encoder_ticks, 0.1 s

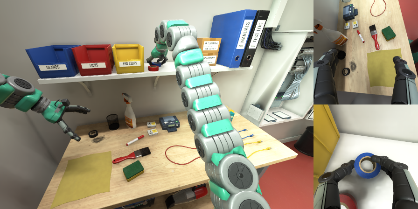R joints 7 16 -8 -2 10 30 85, 850 -89 482, 76 12 -65, 26 -96 13, 44, tips 0 -32 144, 12 19 143, -12 39 147. L joints 11 2 18 21 2 28 -21, 524 285 283, 27 -55 -79, -95 -4 -30, 126, tips 0 75 145, 12 -74 147, -12 -74 147. Camera 40 -9 637, 87 -9 -49, -10 -99 0
2129,2232,1962,2020,2160,2388,3018,44,0,-32,144,12,19,143,-12,39,147,2174,2070,2252,2284,2070,2363,1813,126,0,75,145,12,-74,147,-12,-74,147

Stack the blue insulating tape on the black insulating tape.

2087,2227,1983,2022,2137,2393,3004,28,0,-21,143,12,20,145,-12,20,144,2174,2070,2251,2284,2070,2363,1813,126,0,75,145,12,-74,147,-12,-74,147
